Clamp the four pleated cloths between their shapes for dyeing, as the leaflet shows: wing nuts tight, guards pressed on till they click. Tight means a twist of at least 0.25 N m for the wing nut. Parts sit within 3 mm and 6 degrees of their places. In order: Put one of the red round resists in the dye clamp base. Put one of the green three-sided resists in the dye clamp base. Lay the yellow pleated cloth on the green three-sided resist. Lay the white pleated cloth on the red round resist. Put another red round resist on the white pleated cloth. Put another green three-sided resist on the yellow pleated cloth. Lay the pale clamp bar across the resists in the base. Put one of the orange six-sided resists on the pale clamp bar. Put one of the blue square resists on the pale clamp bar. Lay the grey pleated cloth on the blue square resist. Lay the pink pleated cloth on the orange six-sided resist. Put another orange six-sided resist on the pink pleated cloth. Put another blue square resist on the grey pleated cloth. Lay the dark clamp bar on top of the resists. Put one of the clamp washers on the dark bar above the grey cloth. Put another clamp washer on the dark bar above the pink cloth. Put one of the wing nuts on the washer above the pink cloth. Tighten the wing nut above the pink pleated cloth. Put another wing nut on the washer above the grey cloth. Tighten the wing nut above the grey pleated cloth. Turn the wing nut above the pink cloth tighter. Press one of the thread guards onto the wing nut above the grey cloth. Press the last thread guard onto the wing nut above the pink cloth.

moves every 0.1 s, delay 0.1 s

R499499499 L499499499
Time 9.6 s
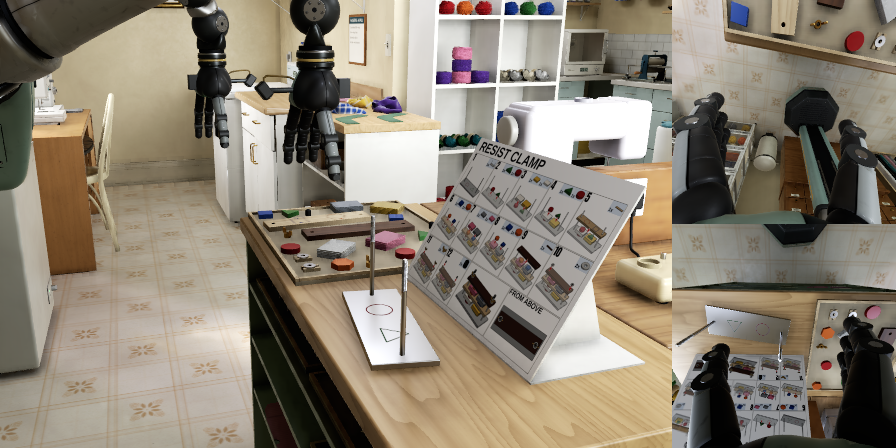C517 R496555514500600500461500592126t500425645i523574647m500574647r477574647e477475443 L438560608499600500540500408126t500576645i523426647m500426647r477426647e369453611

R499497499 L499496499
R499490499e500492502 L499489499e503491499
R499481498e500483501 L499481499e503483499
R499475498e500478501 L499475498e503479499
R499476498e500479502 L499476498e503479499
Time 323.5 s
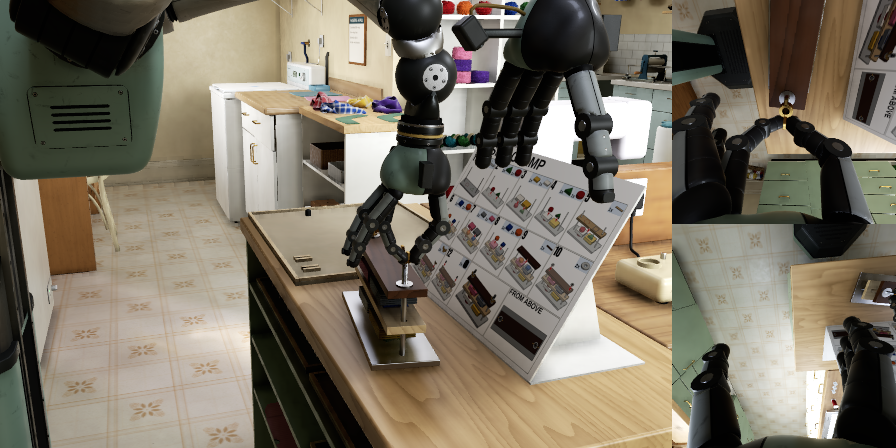C517 R552533398499600500470500595126t500425645i523574647m500574647r477574647e502454345 L528576460493600500599507514000t500510644i523422645m500494647r477422645e499476521

L498500500
L498503500
L499506500
L499509500
L499509500
L498508501
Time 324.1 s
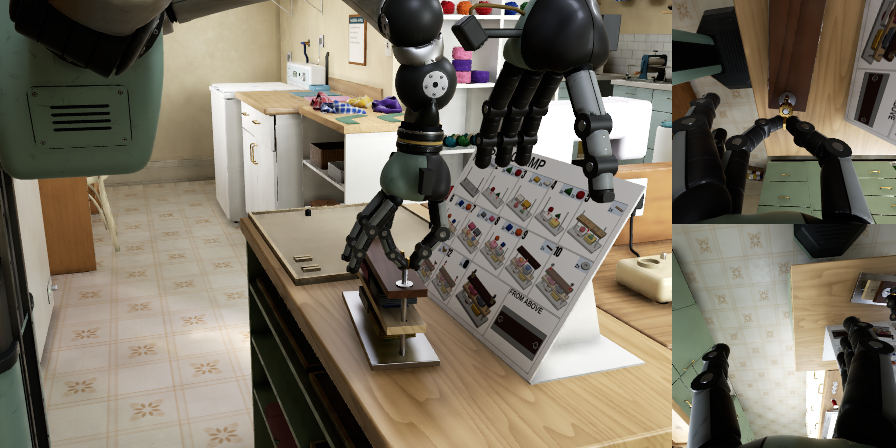C517 R552533398499600500470500595126t500425645i523574647m500574647r477574647e502454345 L528579460493600500599507514000t500510644i523422645m500494647r477422645e500478520

L498507501
L499505501
L499503501
hold
L498500500
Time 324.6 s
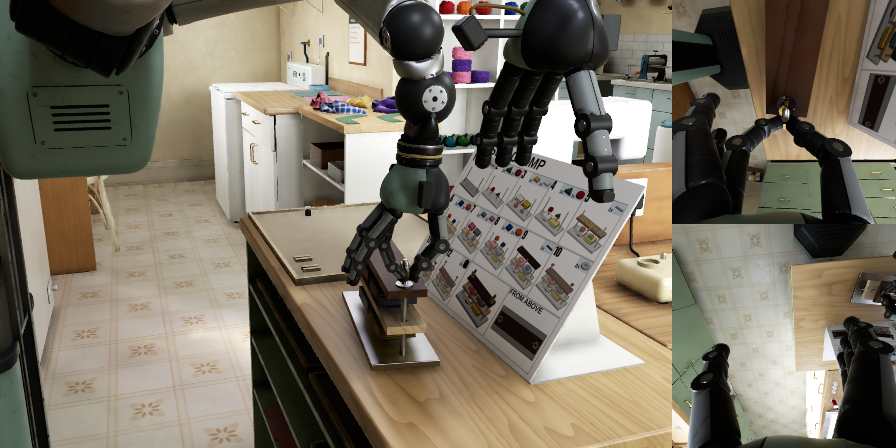C517 R552533398499600500470500595126t500425645i523574647m500574647r477574647e502454345 L528583460493600500599507514000t500510645i523422645m500494646r477422645e500480520

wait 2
Lt500496498m500506498
Lt500499500m500500501
Lt500501500m500499500
hold
Lt500501500m500499499
Lt500501500
Lt500505500i500498499m500495500r500498499
Lt500510499i500488494m500490500r500487493
Lt500513499i500483491m500487500r500484490
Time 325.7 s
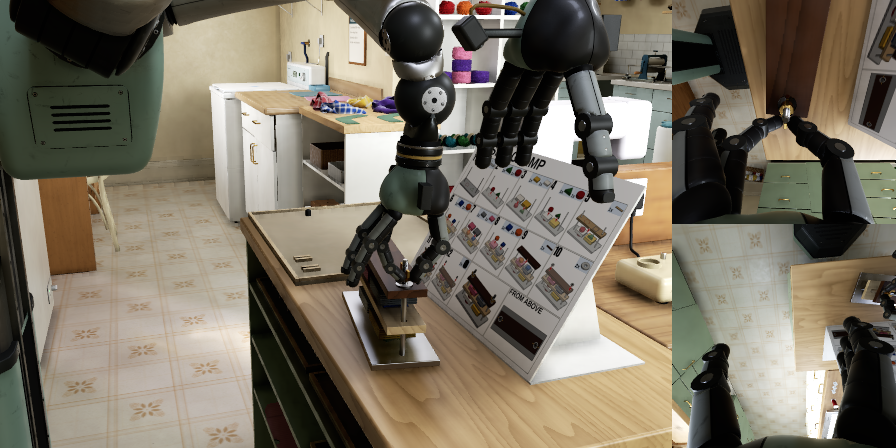C517 R552533398499600500470500595126t500425645i523574647m500574647r477574647e502454345 L528583460493600500599507514009t500515645i523420644m500489647r477419644e500480520

Lt500513500i500484490m500487500r500483489
Lt500512500i500488491m500487500r500487491
Lt500512500i500492493m500488500
Lt500512500i500493494m500488500r500494495
Li500495496m500490500r500497497
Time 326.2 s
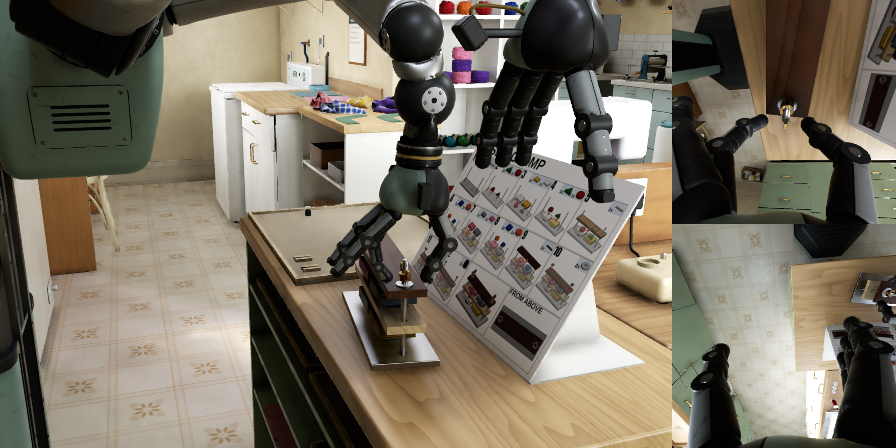C517 R552533398499600500470500595126t500425645i523574647m500574647r477574647e502454345 L528583460493600500599507514045t500533645i523401631m500470647r477400631e500480520

Lt500505500
hold
Lr500499499
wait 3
L491499503501500496500
L483500503501500493500
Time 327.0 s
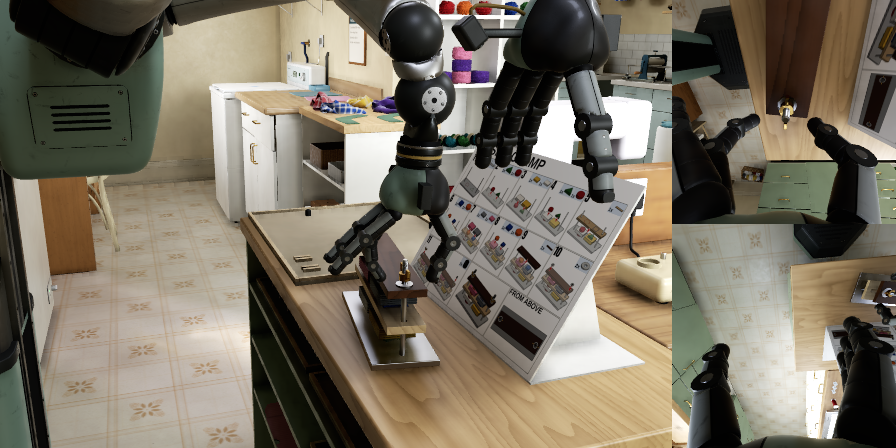C517 R552533398499600500470500595126t500425645i523574647m500574647r477574647e502454345 L528583460494600500599506514055t500537645i523397629m500464647r477398629e500480521

L481500497501500495500
L483499490500500498500e500497492
L482499490
L481500496
L480500503
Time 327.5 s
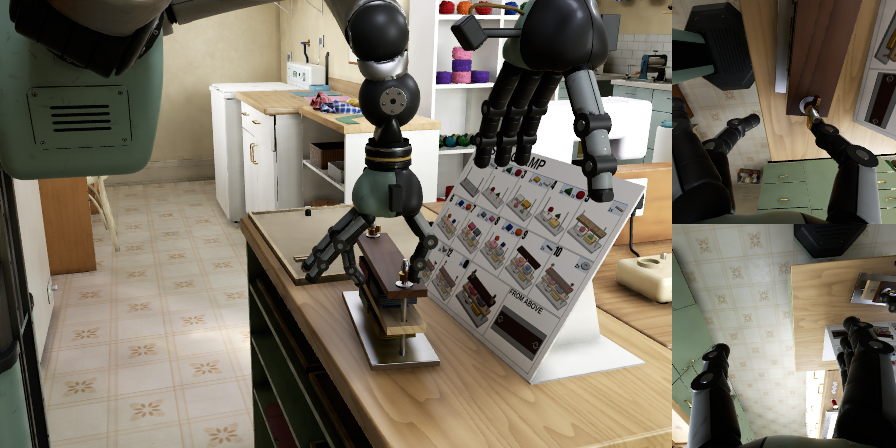C517 R552534398499600500470500595126t500425645i523574647m500574647r477574647e502454345 L519583457500600501599500514058t500540645i523397629m500464647r477398629e500478521

L482500511t500497500
L487499517t500496500
L494499520
L504500521t500496500
L511500518t500498500
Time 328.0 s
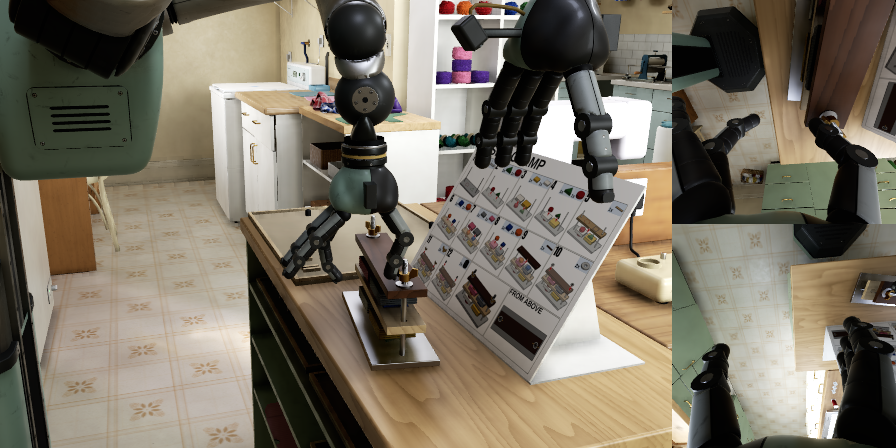C517 R552533398499600500470500595126t500425645i523574647m500574647r477574647e502454345 L513583464500600500599500514055t500537645i523397629m500464647r477398629e498478529

L516500511
L519500503t500502500
L517500494t500504500
L513500488
L507499483t500505501
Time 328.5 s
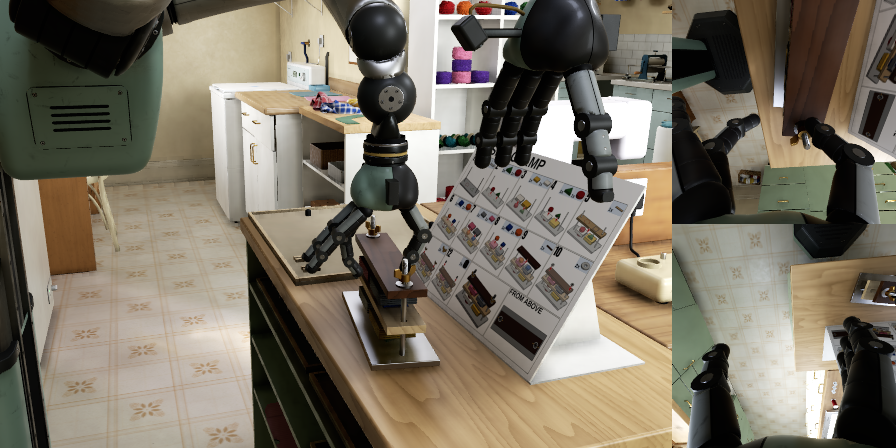C517 R552533398499600500470500595126t500425645i523574647m500574647r477574647e502454345 L523583465500600501599500514053t500534645i523397629m500464647r477398629e499479527

L500499481t500505501
L491499482
L485499486t500503500
L481499493
L479500500t500499499
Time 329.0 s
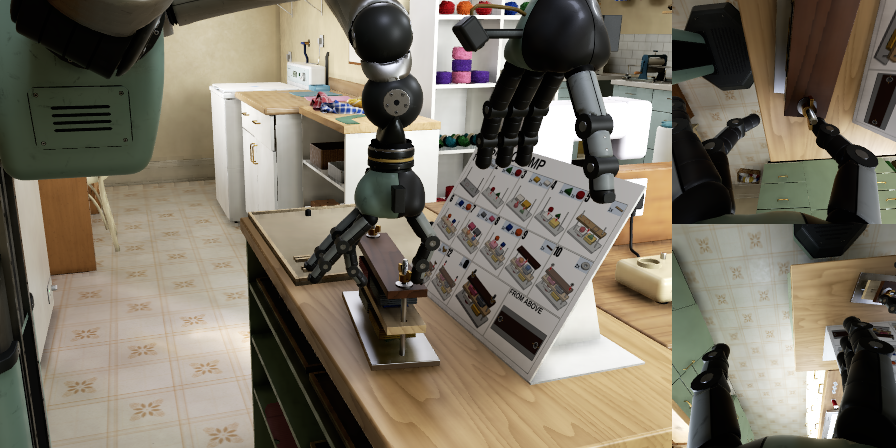C517 R552534398499600500470500595126t500425645i523574647m500574647r477574647e502454345 L520583457500600501599500515060t500542645i523397629m500464647r477398629e500479521

L481500508t500496499
L485499515
L492499520t500493500
L500500523t500494500e497497514
L509500521t500496500e497496510
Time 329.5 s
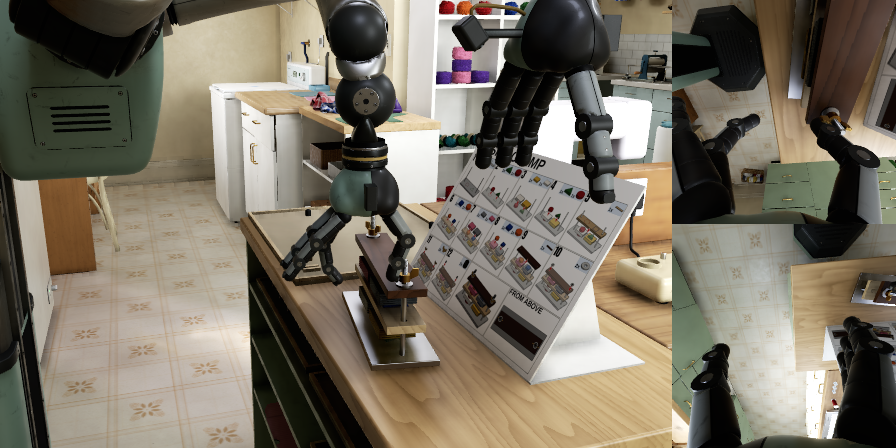C517 R552533398499600500470500595126t500425645i523574647m500574647r477574647e502454345 L513583462500600500599500513056t500538645i523397629m500464647r477398629e499479529

L515500515
L518500507
L519499499t500503500
L516500491t500504501
L510500485t500505501
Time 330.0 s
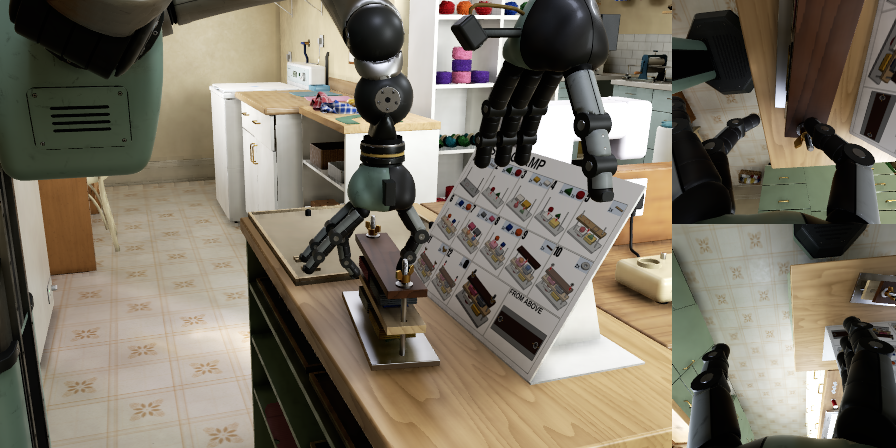C517 R552533398499600500470500595126t500425645i523574647m500574647r477574647e502454345 L521583466500600501599500514051t500533644i523397629m500464647r477398629e499479527

L502499482t500505501
L495499481t500505500
L488499484
L482499490
L479499498
